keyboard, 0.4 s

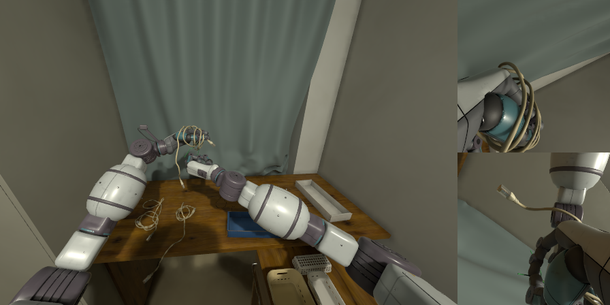R -145 287 650, -19 -19 96, -97 -12 -22, 0, tips 24 49 134, 32 62 135, 9 54 81. L -103 183 621, 95 -14 -28, -28 1 -96, 0, tips 14 -50 154, 30 -59 154, 6 -64 155. Base. Head 0 23. Camera 769, 0 39 92, 100 0 0

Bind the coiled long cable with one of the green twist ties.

R> d8 r2 w1 middle 0 2 -1
